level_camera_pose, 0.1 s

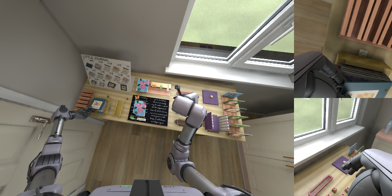R 234 571 237, -8 90 42, 98 0 17, 96, tips 15 -12 123, 26 105 124, 5 106 125, -16 106 122, -40 102 103. L -487 823 233, 71 28 64, 15 -96 25, 2, tips 15 -38 124, 21 -55 125, 5 -54 125, -12 -43 56, -28 -40 51. Base. Camera 1722, 0 93 37, 100 0 0
R559643309492590542598500517096t500500500i500500500m500500500r500500500l500500500 L378706308571528564515404525002t500500500i500500500m500500500r500500500l500500500 B500500500

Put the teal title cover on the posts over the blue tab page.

L378706308571528564515404525004t500501500i500498500m500498500
